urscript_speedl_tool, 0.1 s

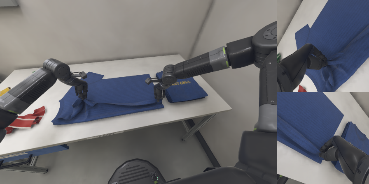R 131 510 395, 7 93 -35, -19 36 91, 0, tips 16 40 125, 21 54 127, 6 54 127, -13 47 121, -28 49 110. L -325 472 380, -5 93 -37, -12 -37 -92, 0, tips 17 -37 126, 22 -52 126, 6 -51 125, -13 -47 122, -27 -49 110. Base. Head -12 45. Camera 1364, 1 74 67, 100 -1 0

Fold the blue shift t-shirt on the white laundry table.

speedl(in_tool([-0.004, 0.022, 0.025, 0.09, -0.01, 0.01]), a=5) # right
rq_move(255) # right
set_thumb([0.000, 0.000, 0.000]) # right
set_index([0.000, 0.000, 0.000]) # right
set_middle([0.000, 0.000, 0.000]) # right
set_ring([0.000, 0.000, 0.000]) # right
set_little([0.000, 0.000, 0.000]) # right
speedl(in_tool([-0.022, -0.068, 0.065, 0.08, -0.09, 0.19]), a=5) # left
rq_move(254) # left
set_thumb([0.000, 0.000, 0.000]) # left
set_index([0.000, 0.000, 0.000]) # left
set_middle([0.000, 0.000, 0.000]) # left
set_ring([0.000, 0.000, 0.000]) # left
set_little([0.000, 0.000, 0.000]) # left
set_base([0.000, 0.000, 0.00])
set_head([0.00, 0.00])
